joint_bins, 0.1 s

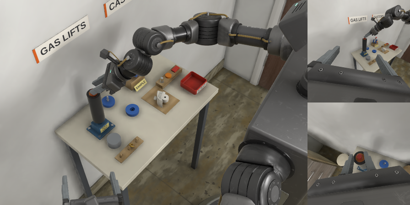R joints 76 4 -72 78 -54 -46 -72, 689 81 256, 67 36 -65, 47 -88 0, 31. L joints -32 60 52 131 -42 15 -119, 426 401 368, 75 -64 -20, -67 -70 -26, 110. Torso joints 736. Camera 64 642 1179, 35 -52 -78, -84 -55 -1

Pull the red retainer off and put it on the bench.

127 128 126 126 132 129 125 71 128 128 128 128 128 128 128 255 128
